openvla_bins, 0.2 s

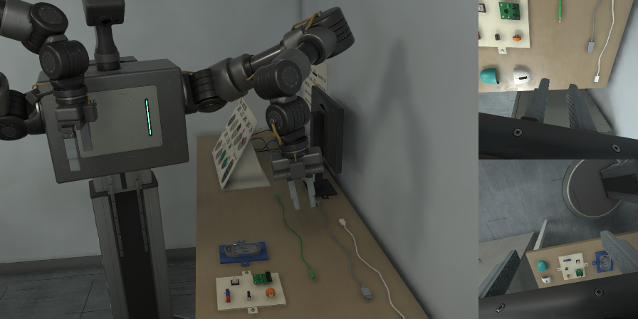R -347 -10 1009, 4 93 37, -10 -36 93, 110. L 150 98 1048, 22 93 31, 97 -18 -15, 25. Base. Camera 755, -4 -93 -37

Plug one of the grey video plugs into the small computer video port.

129 128 128 128 128 128 255 129 128 128 128 128 128 59 128 128 147
